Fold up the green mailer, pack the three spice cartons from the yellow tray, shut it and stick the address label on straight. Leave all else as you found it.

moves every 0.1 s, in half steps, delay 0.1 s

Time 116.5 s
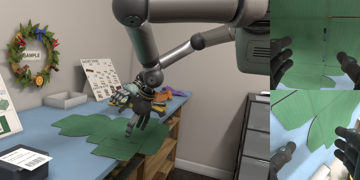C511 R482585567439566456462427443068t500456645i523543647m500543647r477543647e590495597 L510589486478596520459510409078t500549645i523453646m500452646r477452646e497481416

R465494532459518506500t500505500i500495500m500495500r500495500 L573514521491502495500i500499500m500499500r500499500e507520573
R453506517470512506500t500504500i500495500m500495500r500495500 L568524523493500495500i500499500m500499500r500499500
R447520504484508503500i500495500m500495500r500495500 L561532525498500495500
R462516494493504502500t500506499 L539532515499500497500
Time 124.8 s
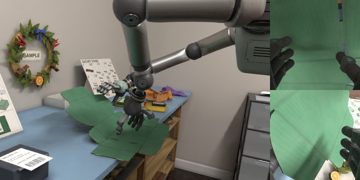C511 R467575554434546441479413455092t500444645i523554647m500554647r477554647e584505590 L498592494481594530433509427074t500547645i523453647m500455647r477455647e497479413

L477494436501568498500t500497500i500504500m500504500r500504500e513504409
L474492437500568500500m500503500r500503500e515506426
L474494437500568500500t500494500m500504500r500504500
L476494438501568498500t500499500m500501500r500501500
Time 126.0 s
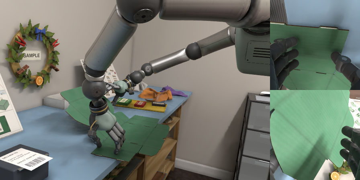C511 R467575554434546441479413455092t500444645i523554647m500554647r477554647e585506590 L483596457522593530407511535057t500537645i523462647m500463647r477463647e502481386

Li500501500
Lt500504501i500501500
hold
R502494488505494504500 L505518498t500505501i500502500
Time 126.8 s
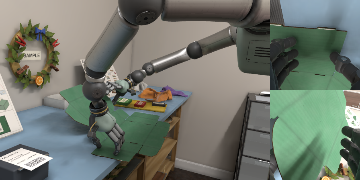C511 R470573548436544437496416445092t500444645i523554647m500554647r477554647e586504592 L482596457520593529407509534055t500536644i523460645m500463647r477463647e502481387

R535484487525470535500 Lt500509502i500505502
R537490488524472533500 Lt500510502i500506502
R538490491525472535500 Lt500511502
R538494491525472535500e514482514 Lt500512502i500507502
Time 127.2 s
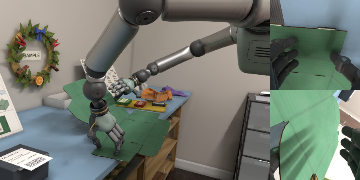C511 R477570546439541432526430434092t500444645i523554647m500554647r477554647e590501595 L482596457520593529407509534055t500536644i523460646m500463647r477463647e502481387

R540500491523472534500e508480512
R541502492523470536500e511486511 Lt500513502i500507502
R543506495523470536500
R540504496523468534500 Lt500513502
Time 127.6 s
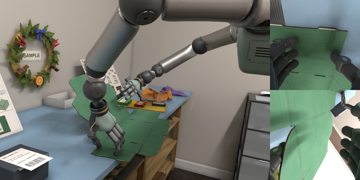C511 R488569544444537426561457433092t500444645i523554647m500554647r477554647e593497598 L482596457521594529407510535056t500537644i523461646m500463647r477463647e502481387

R539508498523464530500 Lt500514502i500507501
R536510501522462527500
R534512500520462527500 Lt500514502i500507501
R533512502520460527500t500501501
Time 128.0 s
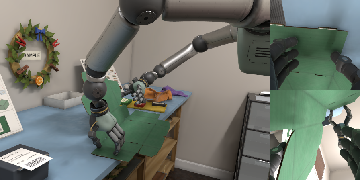C511 R497571544457538418584485448092t500443645i523554647m500554647r477554647e591493599 L483596457520594529407510535057t500537644i523462647m500463647r477463647e502481387

R533514502518460526500 Lt500515502
R530516505517460528500 Li500507501
R529518502520460527500t500504501
R525518503522462527500 Lt500516502i500507501
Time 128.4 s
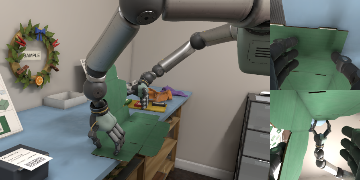C511 R505574545473543414596510475095t500441645i523554647m500554647r477554647e586490597 L483596457520594529407509535057t500538645i523462647m500463647r477463647e502481387

R523518502524464528500t500506501e476476491 Lt500516501
R521518501528466528500t500506500e485468494
R516516502533468527500e482464496
R512516502533468527500e483464494
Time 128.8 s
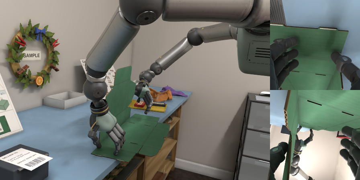C511 R510578547485554417594533504092t500444645i523554647m500554647r477554647e582483595 L483596457520594529407509535057t500538645i523462647m500463647r477463647e502481387

R512518502534468528500e489466496
R512516502535470526500e492468499
R512514502536470524500e494468498
R513516500537470522500t500501500e490470498
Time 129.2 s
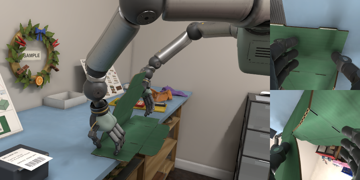C511 R513582548489571430582547534090t500446645i523554647m500554647r477554647e581476595 L483596457520594529407509535058t500538645i523462647m500463647r477463647e502481387

R513518500540470519500e491474495
R510514502534478513500e494482500
R504506500517490506500t500501500 Lt500515501
R500502500t500500501
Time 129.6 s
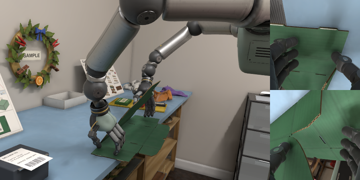C511 R516585549490584446568545558090t500446645i523554647m500554647r477554647e580473595 L483596457520594529407509535058t500538645i523462647m500463647r477463647e502481387

hold
hold
R498502499504498500500 Lt500515500i500506500
R505510498520490503500e491492495
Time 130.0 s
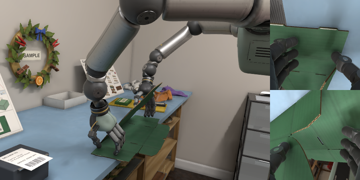C511 R516585549490585448567545560091t500444645i523554647m500554647r477554647e581472595 L483596457520594529407509535058t500538645i523462647m500463647r477463647e502481387

R511516498535480504500t500501500e485492490 Lt500514500
R511516500535478503500e481498489 Lt500514501
R504512500525486501500e486506491 L503532499i500506501
R494502498495504496500t500501500e514536509
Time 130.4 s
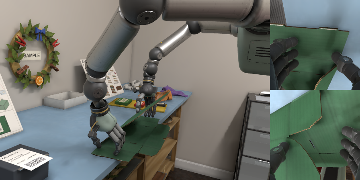C511 R518587550492593464558534574092t500444645i523554647m500554647r477554647e579471593 L483596457520594529407510535058t500539644i523463646m500463647r477463647e502481387

R486492497467520492500t500502500
R482486497456530488500e532550518 Lt500513502
R480482497454532485500
R481482493456532479500 Li500506502
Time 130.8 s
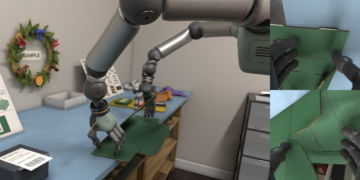C511 R516585549491586450567542561091t500445645i523554647m500554647r477554647e583479596 L483596457520594529407510535058t500538644i523462646m500463647r477463647e502481387

R479484492458532476500
R479484492460534475500
R479484492461534473500 Lt500513502
R479484494464534471500
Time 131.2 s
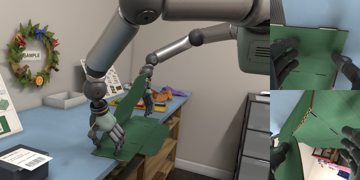C511 R512580547488566426588542523091t500445645i523554647m500554647r477554647e586490596 L483596457521594529407510535057t500538644i523462647m500463647r477463647e502481387

R477484493466536470500
R476482491467536468500
R475484493467536468500t500500499
R470484495470538467500
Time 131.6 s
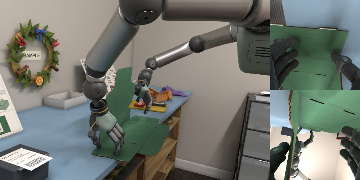C511 R508577546482551416597524494091t500445645i523554647m500554647r477554647e588497595 L483596457521594529407510535057t500538645i523462647m500463647r477463647e502481387

R467486498474540467500 Li500507501
R461488501476542467500
R459490502478544468500t500500501
R457490501478544468500
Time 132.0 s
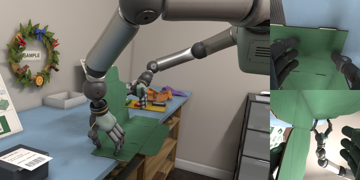C511 R500573545467539414593496463091t500445644i523554647m500554647r477554647e593505595 L483596457521594529407510535057t500538645i523462647m500463647r477463647e502481387

R455488500478542468500
R455488500478544468500 L504528500
R459488506480542469500 L504522500
R475494538485530473500 L504518500i500507500
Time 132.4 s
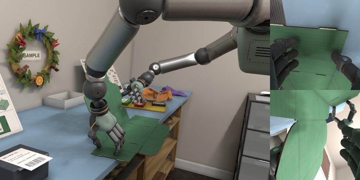C511 R491571546449536422572467439091t500444645i523554647m500554647r477554647e599513594 L483596457521594529407510535057t500538645i523462647m500463647r477463647e502481387

R491500569489520479500 L503514499i500506500
R500504585490514481500 L502512501t500512501
R501504584489512483500 Li500504500
R501502549493506489500 Lt500511500
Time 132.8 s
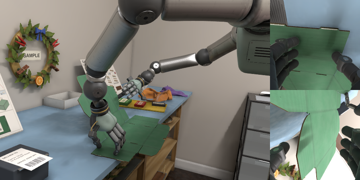C511 R487570561442538428551448431091t500444645i523554647m500554647r477554647e599512595 L483596457521593529407510535059t500540645i523465647m500463647r477463647e502481386

Li500503499
R501500498500500500500 Lt500510500i500502499
hold
R505500498504500501500t500502500i500499500m500499500r500499500 L500508500t500509501i500501500
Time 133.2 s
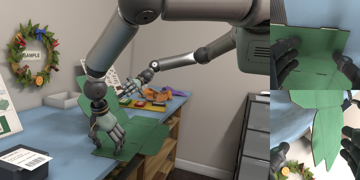C511 R487570565442538428548445432091t500444645i523554647m500554647r477554647e598511595 L483596457521593529407510535059t500540645i523465647m500463647r477463647e502481386

R532500495519492505500t500501500i500499500m500499500r500499500 L501490498
R561496491535484509500t500507500i500497500m500497500r500497500 L503472499499496497500i500498500m500498500r500498500
R575492488543482510500t500501500i500499500m500499500r500499500 L508470507496480499500t500501500i500496500
R580492485545482510500t500503500i500496500m500496500r500496500 L514480514494462500500t500501499i500495500
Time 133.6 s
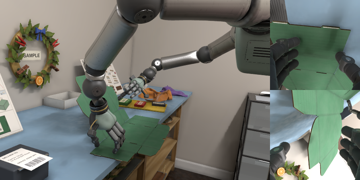C511 R493571565445546431554456428089t500446645i523553647m500553647r477553647e605509599 L483594457521593529406511534067t500547646i523466647m500463647r477463647e502480385

R580494485544480512500t500505500i500495500m500495500r500495500 L515490518494454500500t500496499i500498500m500501500r500501500
R576496486543480512500t500509500i500494500m500494500r500494500 L511494521494450500500t500498499i500496500m500498500r500498500
R573494487543482510500t500509500i500492500m500492500r500492500 L509494521494452500500t500500499
R573496487543482510500t500508500i500490500m500490500r500490500 L509494521496452500500t500498500i500496500m500496500r500496500
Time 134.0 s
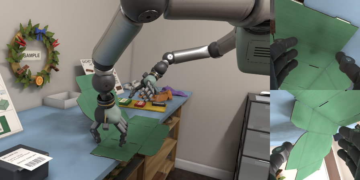C511 R512570562449565444568490427077t500453645i523547647m500547647r477547647e623499606 L485591461511595530401512497066t500545645i523461647m500461647r477461647e504481381

R576496486543480510500t500506500i500489500m500489500r500489500 L509494521496450500500
R576496486543480510500t500505500i500490500m500490500r500490500 L512494519494452500500t500499500i500497500m500497500r500497500e494504515
R578496486543482510500t500506500i500495500m500495500r500495500 L511492521494452500500e492504522
R577498484543482510500t500509500i500495500m500495500r500495500 L511492521494452500500t500501500m500498500r500498500e492504522
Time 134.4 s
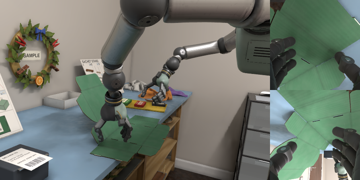C511 R527569560450576459576516437060t500459645i523537647m500537647r477537647e633493608 L487590465502596528407512465069t500544645i523458647m500458647r477458647e504482382

R568506472539486510500t500510500i500495500m500495500r500495500 L511494521494452500500t500502500i500498500m500498500r500498500e491506524
R559516456534490513500t500505500i500495500m500495500r500495500 L511494521494452500500e489506534
R542534428525498514500i500498500m500498500r500498500 L509494521496452500500t500502500i500498500m500498500r500498500e489504534
R529548406516504514500t500501500 L509494521496454500500
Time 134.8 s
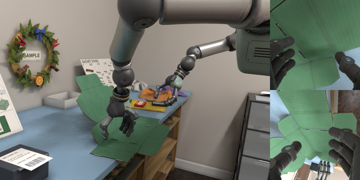C511 R542571555446581477579539454046t500467645i523531647m500531647r477531647e642490608 L489588470493597523426510433072t500546645i523456647m500456647r477456647e502483387

R523552400511508515500e478570485 L508496520494456500500t500503500i500498500m500497500r500497500
R520548407510508514500 L508496520494460498500i500498500m500498500r500498500
R520544413510508514500t500499500i500501500m500501500r500501500 L509498521496466499500i500497500m500498500r500498500
R519542420508506512500e504616444 L511500523497472501500i500498500
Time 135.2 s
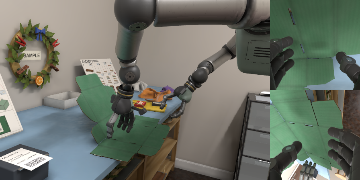C511 R547583533436576488572553456045t500468645i523531647m500531647r477531647e638509602 L490587475487598515455507411076t500548645i523454647m500454647r477454647e499485398

R520542424508506512500e521628420 L511500528497474501500t500501500
R513548449507506509500e521602427 L513510545498482499500m500499500r500499500
R500552483 L515520570
R489552502 L519528582
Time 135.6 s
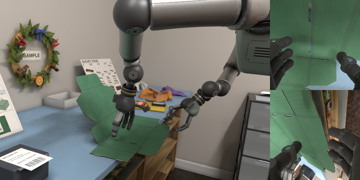C511 R550592520432573494567560456047t500467645i523531647m500531647r477531647e642527591 L492588482485598511469506405078t500549645i523453647m500453647r477453647e498486407

R488552504 L519530586
R481534506 L514530561
R469508508 L507532522
R462492511 L503524499
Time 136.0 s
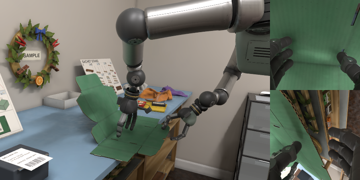C511 R547602521431572495566560456047t500467645i523531647m500531647r477531647e640531588 L495595499485598510469505405078t500549645i523453647m500453647r477453647e499492424

R460492511
R469494508 L502510494500500500500
hold
hold
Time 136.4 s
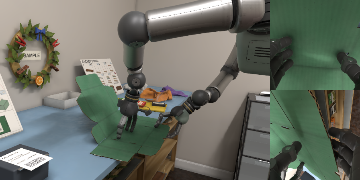C511 R539601523431572495566561456047t500467645i523531647m500531647r477532647e635530589 L495597499485598510469505405078t500549645i523452646m500453647r477453647e500494425

Lt500501501
hold
R503488497 L500518494i500500501
R503472497 L500526494
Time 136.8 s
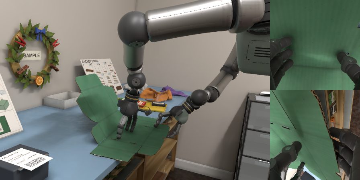C511 R539600524431572495566561456047t500467645i523531647m500531647r477532647e635530589 L495597500485598510469505405079t500549645i523453646m500453647r477453647e500494425

R503464499 L501530492i500499501e502508501
R498462499 Le502510501
R494460498 Li500499502
R490460498r500495499 Li500498502
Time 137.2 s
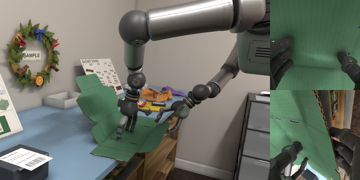C511 R539592524431572495566561456047t500467645i523531647m500531647r477537648e636528591 L495597500485598510469505405079t500550645i523453646m500453647r477453647e500493426

R487462501r500493498
R484462503r500492498
R482466504r500490498
R476468506r500489498 Lt500499501
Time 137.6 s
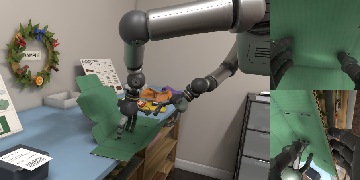C511 R537586524431572495566561456048t500467645i523531647m500533647r477537647e634526593 L495597500485598510469505405079t500550645i523453646m500453647r477453647e500493426

R471474508r500489497 Li500497502
R467478509r500488497
R467486509m500498499r500488497
R464488510 Li500497502
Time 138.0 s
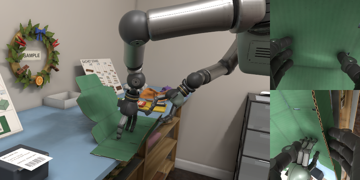C511 R530581526431572495566561456048t500467645i523531647m500533647r477533646e629524594 L495597500485598510469505405079t500549645i523453646m500453647r477453647e500493426

R462492511r500490498
R461498513r500492499
R463504512
R463508512r500496500 Li500496502
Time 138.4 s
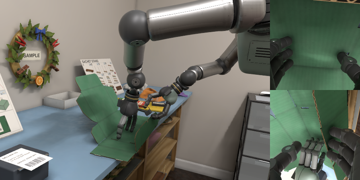C511 R523580529431572494566560456047t500467645i523535647m500531646r477525645e624524594 L495597500485598510469505405079t500549645i523453647m500453647r477453647e500493426

R462514511i500496499r500503501e478502496
R462518511i500494500m500500501r500507502e479502494
R488508504i500493500e496500499
R522494493i500492499r500505501e515496506
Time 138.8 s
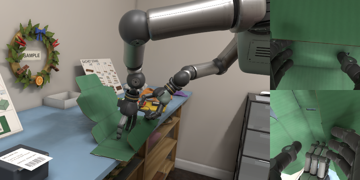C511 R517581530431572494566560455047t500467645i523535647m500532647r477529646e621524593 L495597500486598511469506405079t500549645i523453647m500453647r477453647e500493426

R542490486i500492499
R551494485
R558508481 Li500495501
R569522477
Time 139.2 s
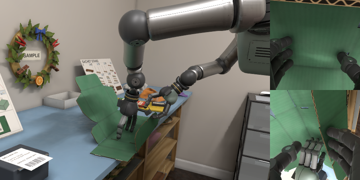C511 R526579528431572495566560456047t500467645i523529646m500531647r477531646e625523595 L495597500486598511469506405079t500549645i523453647m500453647r477453647e499493426

R552520481i500501500
Ri500503500
R501502498i500504500
hold
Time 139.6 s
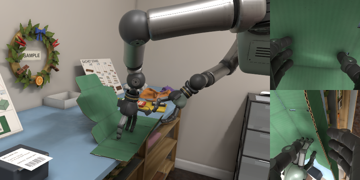C511 R535583525431572495566561456047t500467645i523530646m500531647r477532646e633524594 L495597499485598510469506405078t500549645i523453647m500453647r477453647e500493426

hold
Li500495501
Li500495500
hold
hold
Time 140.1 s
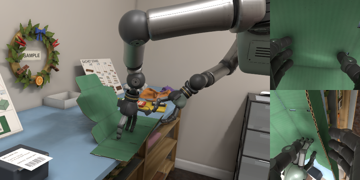C511 R535583525431572495566561456047t500467645i523531646m500531647r477532646e633524594 L495597499485598510469505405078t500549645i523453647m500453647r477453647e500493426

R502506524502496490500t500501499m500499499e490470522 L502524494
R509512550503494480500t500502499r500499500e485448535 L502518494t500501501i500495501
R513516569505494476500i500500501m500499500r500499500e486448531 L502516494
R518518573505494474500t500505499i500498500m500498500r500498500
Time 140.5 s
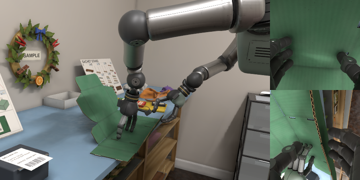C511 R537585534439579494574554459044t500468645i523532646m500530646r477531646e631516599 L495597499485598510469505405078t500549645i523452646m500453647r477453647e500493426

R518518573504492472500t500502500i500498500r500498500 Lt500501500
R515516570504492472500i500499500m500499500r500499500
R491508552495492473500t500507499i500496500m500496500r500496500 Li500495501
R463500531485492471500t500500501i500498500m500499500r500498500
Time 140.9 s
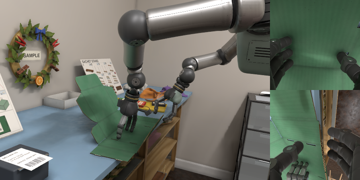C511 R539588548457590491585538464040t500471644i523530646m500529646r477529646e626509602 L495597499485598510469505405078t500549645i523452646m500453647r477453647e499493426

R448494519479490471500t500503500m500498500r500498500
R441492514477490470500t500498501m500501500 Lt500502500
R440490505481490471500
R443488494486490474500
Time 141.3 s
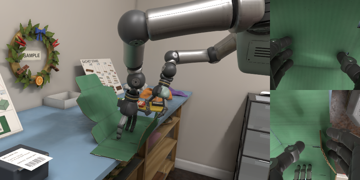C511 R529587551475594476593515465037t500472645i523528646m500528646r477531647e614509601 L495597499485598510469505405078t500549645i523452647m500453647r477453647e499493426

R449490477494492476500r500496499e393488466
R456492462500492477500t500499500r500495499e392476464
R469494452502492477500e400472460
R481498448504494478500e410474456
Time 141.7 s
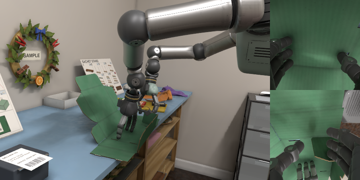C511 R520585546495596471596497471039t500471645i523528646m500528646r477529647e592506594 L495597500485598511469506405079t500549645i523453647m500453647r477453647e499493425

R493504444505496481500r500497500e426478457
R505510446506498485500e445482464
R514512450504498491500e464488476
R518514451502498494500e478488485 Lt500502501
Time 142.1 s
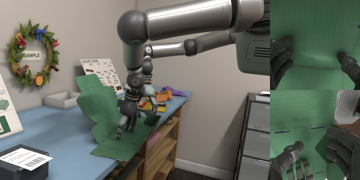C511 R520587533509596475595484473039t500471645i523528646m500528646r477525646e575501585 L495597499485598511469506405078t500549645i523452647m500453647r477453647e499493426

R522516459r500501500e486488493
R520512475r500502500e492486499
R501498509r500503500e492466505
R478476547e488440510
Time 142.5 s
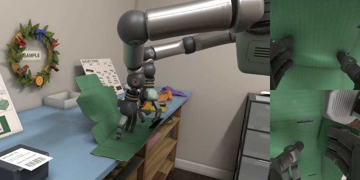C511 R523589529510596475595483474040t500471645i523528646m500528646r477525646e573496584 L495597499485598510469505405078t500549645i523452647m500453647r477453647e499493426

R478470575498502510500r500503501e525444537
R498478585494506521500 Lt500503500
R524494579491506529500 Li500495500
R538506565491506529500
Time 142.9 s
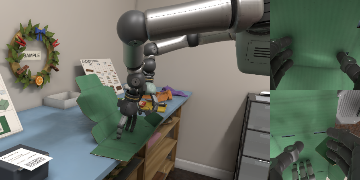C511 R521585546496596472596495471040t500471645i523528646m500528646r477528647e585489596 L495597499485598510469505405078t500549645i523452647m500453647r477453647e499493426

R533502544486506525500
R520492520476506519500 Lt500503500
R512488509468504516500
R507488509468502516500t500501499m500499500r500498499
